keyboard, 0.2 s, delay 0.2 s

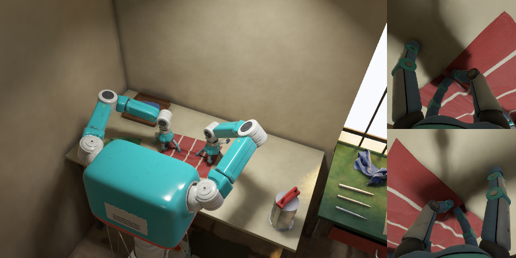R 95 1448 1217, 1 100 0, -38 0 -92, 1, tips 0 -3 122, 82 0 119, 0 11 123, -83 0 119. L -144 1450 1306, 1 100 0, 39 0 92, 0, tips 0 7 120, 75 0 122, 0 -5 119, -75 0 122. Base. Camera 1460, 0 71 71, 100 0 0

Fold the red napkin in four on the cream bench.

R> r4 x1 L> r4 s1
